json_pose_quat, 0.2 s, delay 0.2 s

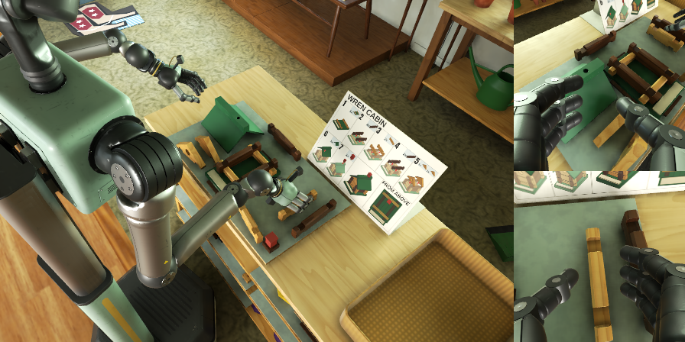R 508 -337 98, 62 -23 -75, -29 -96 6, 45, tips 0 -32 145, 23 30 147, 0 30 147, -23 30 147. L 538 144 240, 42 -69 -59, -85 -52 0, 36, tips 0 28 145, 23 -26 147, 0 -26 147, -23 -26 147. Base. Camera -156 -684 1181, 48 38 -79, 64 -77 2
{"right": {"position": [0.508, -0.337, 0.098], "rotation": [0.081, 0.927, -0.124, 0.344], "gripper": 0.045, "thumb": [0.000, -0.032, 0.145], "index": [0.023, 0.030, 0.147], "middle": [0.000, 0.030, 0.147], "ring": [-0.023, 0.030, 0.147]}, "left": {"position": [0.538, 0.144, 0.240], "rotation": [0.225, 0.776, -0.436, 0.396], "gripper": 0.036, "thumb": [0.000, 0.028, 0.145], "index": [0.023, -0.026, 0.147], "middle": [0.000, -0.026, 0.147], "ring": [-0.023, -0.026, 0.147]}, "base": [0.000, 0.000, 0.000]}

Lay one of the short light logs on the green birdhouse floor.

{"right": {"position": [0.510, -0.336, 0.058], "rotation": [0.078, 0.927, -0.125, 0.346], "gripper": 0.021, "thumb": [0.000, -0.020, 0.145], "index": [0.023, 0.019, 0.147], "middle": [0.000, 0.017, 0.147], "ring": [-0.023, 0.017, 0.147]}, "left": {"position": [0.539, 0.144, 0.241], "thumb": [0.000, 0.027, 0.145], "ring": [-0.023, -0.025, 0.147]}}
